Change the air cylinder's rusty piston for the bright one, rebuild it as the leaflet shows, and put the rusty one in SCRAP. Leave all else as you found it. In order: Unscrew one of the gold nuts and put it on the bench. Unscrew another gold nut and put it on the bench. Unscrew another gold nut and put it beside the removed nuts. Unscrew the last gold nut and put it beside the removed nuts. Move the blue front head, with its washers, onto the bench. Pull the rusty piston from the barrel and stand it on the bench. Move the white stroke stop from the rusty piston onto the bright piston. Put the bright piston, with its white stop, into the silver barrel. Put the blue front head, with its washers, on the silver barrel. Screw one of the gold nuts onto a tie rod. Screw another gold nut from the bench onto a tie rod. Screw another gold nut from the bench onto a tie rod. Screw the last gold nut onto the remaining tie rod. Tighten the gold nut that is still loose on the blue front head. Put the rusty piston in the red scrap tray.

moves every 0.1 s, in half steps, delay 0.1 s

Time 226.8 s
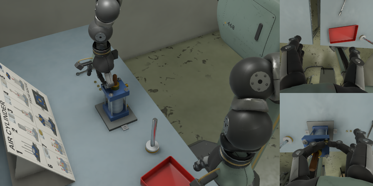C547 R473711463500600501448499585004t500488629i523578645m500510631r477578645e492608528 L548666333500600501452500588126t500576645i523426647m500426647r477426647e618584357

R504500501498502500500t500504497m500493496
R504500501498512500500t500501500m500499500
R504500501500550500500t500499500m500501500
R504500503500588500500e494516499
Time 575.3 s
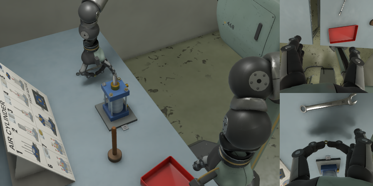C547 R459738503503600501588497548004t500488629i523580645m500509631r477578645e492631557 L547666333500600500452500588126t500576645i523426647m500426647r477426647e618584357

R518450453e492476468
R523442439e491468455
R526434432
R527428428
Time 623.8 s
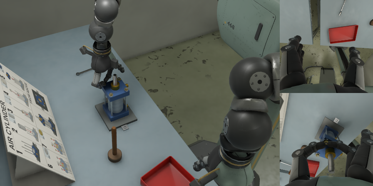C547 R473711463500600500556501583004t500488629i523591638m500510630r477592638e490614531 L548666333500600501452500588126t500576645i523426647m500426647r477426647e618584357

R502500502500592500500i500494503m500488494r500497502e497510495
R502500502500556498500t500508496i500495503m500488493r500496502
R502500502500518500500i500495503
hold
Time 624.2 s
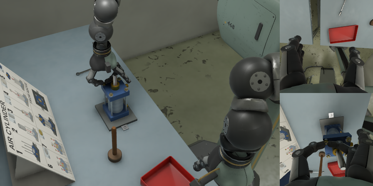C547 R473711463500600500590500543004t500488629i523584642m500510631r477586641e489615531 L548666333500600501452500588126t500576645i523426647m500426647r477426647e618584357

Rt500508495i500495503r500496502
Rt500506497i500497502m500490495
R500500502500498498500t500502499i500501500m500497499r500499500
R500500502500490498500t500499500i500503498m500501500r500502499
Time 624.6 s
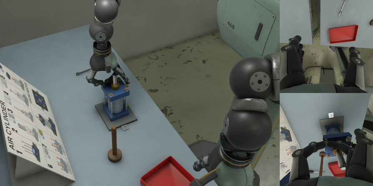C547 R473711463500600500591500542004t500488629i523580644m500510631r477582643e489615531 L548666333500600501452500588126t500576645i523426647m500426647r477426647e618584357

R502500502500458500500
R502500502498426500500t500498500m500501500
R502500502498414500500m500501500e506482491
R502500502500414502500m500501500
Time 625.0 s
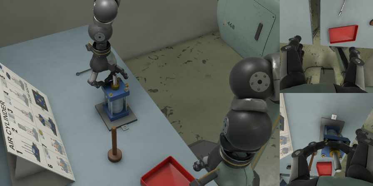C547 R473712463501600500568500573006t500487629i523583642m500511631r477585642e490614531 L548666333500600501452500588126t500576645i523426647m500426647r477426647e618584357

R502498502500412502500t500499500
R502498502500412500500
R502498502498412500500
R502498502498412500500i500509495r500508495
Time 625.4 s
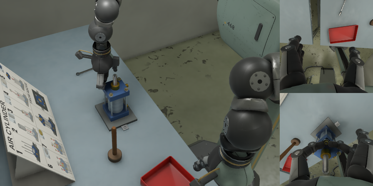C547 R473712463500600500508500600008t500486629i523583642m500512631r477585642e491610529 L548666333500600501452500588126t500576645i523426647m500426647r477426647e618584357

R502498502500412502500i500514492r500512492
R502498502500420502500i500514491r500512491e499500494
R502498502500448500500i500509493r500509493
R502500502i500505495r500506495
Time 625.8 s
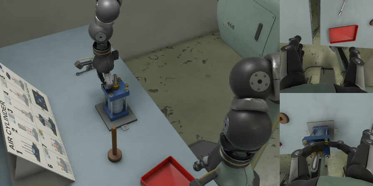C547 R473711463500600500449500586008t500486629i523597634m500512631r477596634e492608528 L548666333500600501452500588126t500576645i523426647m500426647r477426647e618584357

Ri500504496r500504497
Ri500503497r500503498
Rt500502500i500503498m500498500r500502498
Rt500505500m500495500
